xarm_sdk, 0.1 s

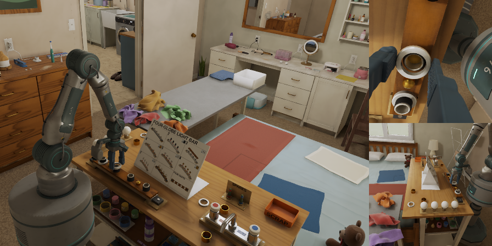R 344 -1 887, -12 -1 -99, -99 0 12, 54. Base. Camera -485 -1060 1863, 72 52 -46, 62 -78 7
arm.set_servo_cartesian([343.9, -0.7, 887.4, 173.3, -0.3, -89.8])
arm.set_gripper_position(508)
base.move(0.0, 0.0, 0.0)

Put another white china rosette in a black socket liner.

arm.set_servo_cartesian([343.7, -1.2, 879.3, 173.3, -0.3, -89.8])
arm.set_gripper_position(417)
